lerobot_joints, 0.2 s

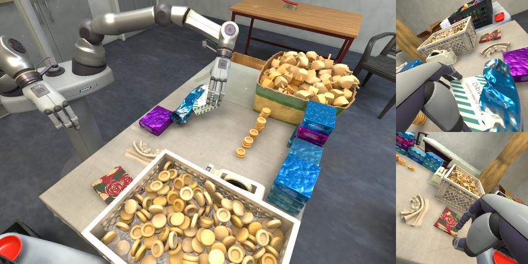R joints -13 29 128 -148 25 141, 532 -53 177, 16 10 -98, 97 16 18, 1, tips 17 35 137, 24 67 138, 6 37 98, -11 31 88. L joints 38 56 41 -154 -74 93, 596 478 123, -8 -15 -99, -75 67 -4, 106, tips 17 16 133, 29 -121 134, 6 -123 135, -18 -115 134. Camera 1157 -66 657, -54 46 -70, 62 78 4
{"right_j1.pos": -12.7, "right_j2.pos": 29.1, "right_j3.pos": 128.0, "right_j4.pos": -147.9, "right_j5.pos": 24.8, "right_j6.pos": 140.8, "right_grip.pos": 1, "right_thumb_x.pos": 16.8, "right_thumb_y.pos": 34.8, "right_thumb_z.pos": 136.6, "right_index_x.pos": 23.9, "right_index_y.pos": 67.1, "right_index_z.pos": 137.9, "right_middle_x.pos": 5.5, "right_middle_y.pos": 36.6, "right_middle_z.pos": 98.4, "right_ring_x.pos": -10.9, "right_ring_y.pos": 30.8, "right_ring_z.pos": 87.8, "left_j1.pos": 38.5, "left_j2.pos": 55.6, "left_j3.pos": 41.4, "left_j4.pos": -154.3, "left_j5.pos": -74.3, "left_j6.pos": 93.4, "left_grip.pos": 100, "left_thumb_x.pos": 17.1, "left_thumb_y.pos": 16.0, "left_thumb_z.pos": 132.8, "left_index_x.pos": 29.1, "left_index_y.pos": -121.2, "left_index_z.pos": 133.9, "left_middle_x.pos": 5.5, "left_middle_y.pos": -123.0, "left_middle_z.pos": 134.6, "left_ring_x.pos": -17.6, "left_ring_y.pos": -115.4, "left_ring_z.pos": 134.1}

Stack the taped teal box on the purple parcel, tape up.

{"right_j1.pos": -12.7, "right_j2.pos": 29.1, "right_j3.pos": 128.0, "right_j4.pos": -147.9, "right_j5.pos": 24.8, "right_j6.pos": 140.7, "right_grip.pos": 0, "right_thumb_x.pos": 16.7, "right_thumb_y.pos": 34.9, "right_thumb_z.pos": 136.6, "right_index_x.pos": 23.7, "right_index_y.pos": 66.7, "right_index_z.pos": 138.7, "right_middle_x.pos": 5.5, "right_middle_y.pos": 36.1, "right_middle_z.pos": 98.0, "right_ring_x.pos": -10.9, "right_ring_y.pos": 30.8, "right_ring_z.pos": 87.9, "left_j1.pos": 37.6, "left_j2.pos": 51.3, "left_j3.pos": 49.2, "left_j4.pos": -153.6, "left_j5.pos": -71.2, "left_j6.pos": 92.7, "left_grip.pos": 98, "left_thumb_x.pos": 16.5, "left_thumb_y.pos": 8.1, "left_thumb_z.pos": 134.2, "left_index_x.pos": 34.3, "left_index_y.pos": -110.4, "left_index_z.pos": 136.6, "left_middle_x.pos": 0.5, "left_middle_y.pos": -112.8, "left_middle_z.pos": 136.7, "left_ring_x.pos": -17.9, "left_ring_y.pos": -115.1, "left_ring_z.pos": 134.2}
